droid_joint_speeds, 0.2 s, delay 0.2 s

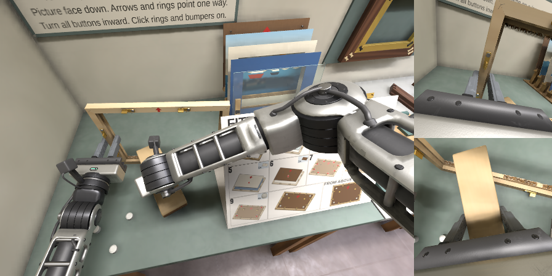R joints 77 -11 -116 88 -131 61 82, 358 158 37, 37 23 -90, 57 -82 2, 71. L joints -26 4 9 115 -3 1 11, 427 305 124, 99 11 1, 11 -99 0, 21. Torso joints 484. Base. Head 5 50. Camera 116 6 533, 64 6 -76, 9 -100 0

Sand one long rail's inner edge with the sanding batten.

[0.02, 0.09, -0.02, 0.29, -0.10, 0.12, 0.20, 0.44, 0.00, 0.00, 0.00, 0.00, 0.00, 0.00, 0.00, 1.00, 0.000, 0.000, 0.000, 0.00, 0.00, 0.00]
